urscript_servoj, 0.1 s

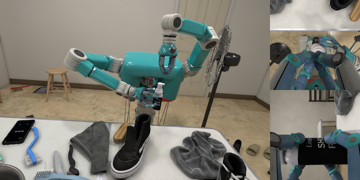R joints 108 63 -109 139 -45 -42 -2, 421 -10 141, 43 90 -4, -64 28 -71, 42, tips 0 -29 121, 28 0 121, 0 26 121, -26 0 121. L joints 148 30 -97 64 -46 96 16, 466 0 307, 9 2 -100, 70 -71 4, 2, tips 0 8 123, 7 0 123, 0 -7 123, -7 0 124. Torso joints 192. Camera 1200 -185 512, -92 6 -38, 3 100 9
servoj([1.8764, 1.0958, -1.9080, 2.4330, -0.7804, -0.7393, -0.0307]) # right
rq_move(170) # right
set_thumb([0.000, -0.029, 0.121]) # right
set_index([0.028, 0.000, 0.121]) # right
set_middle([0.000, 0.026, 0.121]) # right
set_ring([-0.026, 0.000, 0.121]) # right
servoj([2.5769, 0.5320, -1.6919, 1.1257, -0.8045, 1.6798, 0.2838]) # left
rq_move(252) # left
set_thumb([0.000, 0.008, 0.123]) # left
set_index([0.007, 0.000, 0.123]) # left
set_middle([0.000, -0.007, 0.123]) # left
set_ring([-0.007, 0.000, 0.124]) # left
set_torso([0.192])

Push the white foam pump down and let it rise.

servoj([1.8763, 1.0976, -1.9081, 2.4337, -0.7814, -0.7391, -0.0301]) # right
rq_move(201) # right
set_thumb([0.000, -0.021, 0.118]) # right
set_index([0.011, -0.003, 0.114]) # right
set_middle([0.003, 0.014, 0.117]) # right
set_ring([-0.014, -0.003, 0.116]) # right
servoj([2.5641, 0.5566, -1.6923, 1.1307, -0.7585, 1.6804, 0.3688]) # left
rq_move(255) # left
set_thumb([0.000, 0.003, 0.120]) # left
set_index([0.001, 0.000, 0.120]) # left
set_middle([0.000, -0.001, 0.120]) # left
set_ring([0.000, 0.000, 0.120]) # left
